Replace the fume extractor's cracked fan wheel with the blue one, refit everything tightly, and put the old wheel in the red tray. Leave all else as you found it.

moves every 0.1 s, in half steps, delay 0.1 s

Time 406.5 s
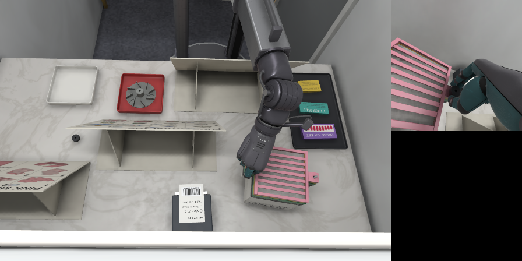C567 R546679300500600500461500408022t514528622i524563623m506567622r493529565l483531556e550630352

Rt501491500i499514499m500510500r499501507l499500504
Rt501494500i500510500m500507501r499501506l499500506
Ri500505500l499501509
Rm500499500r500501507l500501509
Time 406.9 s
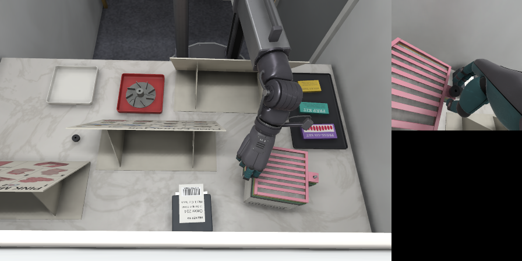C567 R546679300500600500461500408040t515520622i524575623m506576623r492530571l482531561e550630352

Rm500499500r500501503l500500505
Rr500501503l500501504
Rr499501502
hold
Rl500501502
R498500498
R492496496496500502500l501500501
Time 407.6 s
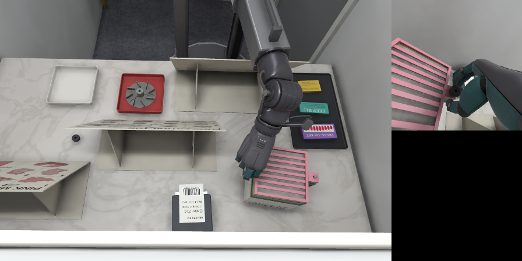C567 R546679300500600500461500408040t515520622i524575623m506575623r491532578l481532570e550630352

R490494492492500504500
R499498480494500502500
R509500470
R507500466
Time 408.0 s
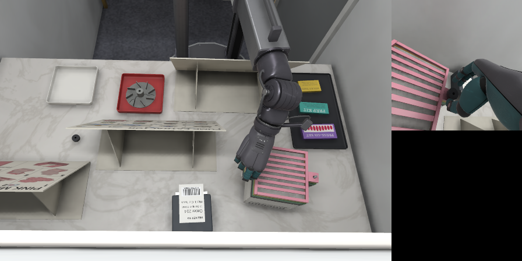C567 R545679298498600497461496408041t515519622i524575623m506575623r491532578l482532570e550630352

R497500468t501504500
R485500471t501507499
R477500479t499510499
R470502489t497511499
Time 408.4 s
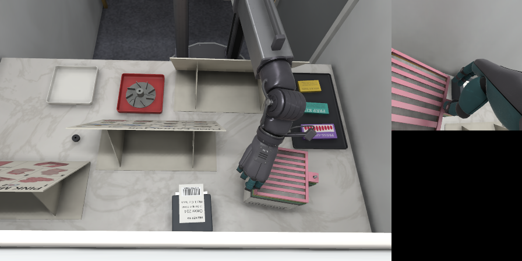C567 R546679292498600497461496408047t518513623i524575623m506575623r491532578l482532570e551630345

R468502499t494509499
R470502509t492504499
R477500517t492499500
R487500522t495496500
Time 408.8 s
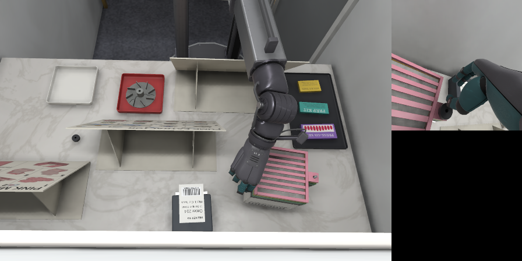C567 R540679291498600497460496408033t516527621i524575623m506575623r491532578l482532570e546630345

R497500524t497494501
R507500522t500494501
R513500516t502494501
R520502509t503494501
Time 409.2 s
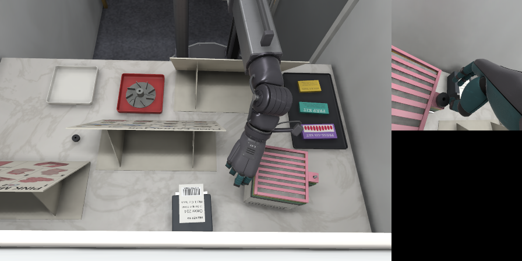C567 R539679296498600496461496408036t510524621i524575623m506575623r491532578l482532570e545630350

R524502501t505496501
R524500491t507497501
R521500483t509500501
R513500474t510504500
